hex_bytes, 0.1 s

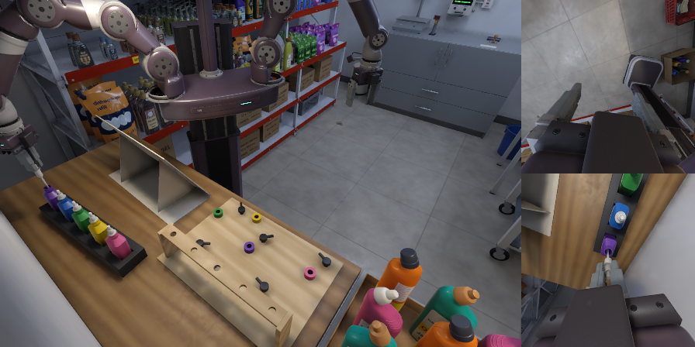R -697 541 693, 1 100 1, -8 1 -100, 13. L 384 466 1007, 0 100 0, -93 0 -36, 94. Base. Camera 762, 0 64 77, 100 -1 0

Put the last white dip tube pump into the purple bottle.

7FD7FE8CE800800800FFF8018047FE800800800000800800800
